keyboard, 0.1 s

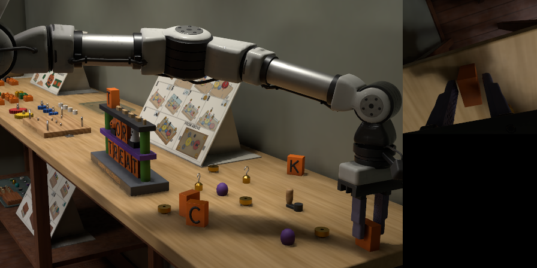R 292 400 972, 0 100 0, -89 0 -46, 35. Base. Camera 434, 0 23 97, 100 0 0

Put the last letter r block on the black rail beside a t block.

> x35
